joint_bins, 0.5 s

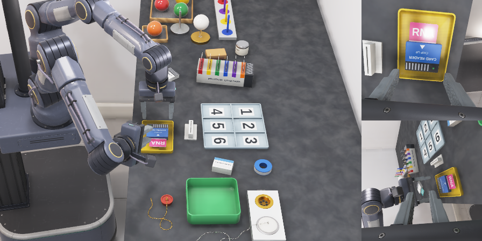R joints 67 19 -7 75 49 107 -40, 319 -524 202, 58 71 -41, -22 -35 -91, 24. L joints -60 76 -6 36 -5 84 137, 387 -309 73, 1 -1 -100, -98 21 -1, 74. Torso joints 402. Camera 136 -1720 1380, 17 71 -68, 98 -21 2

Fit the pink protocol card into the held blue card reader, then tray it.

128 128 128 128 128 128 128 56 126 125 127 97 129 162 126 171 128
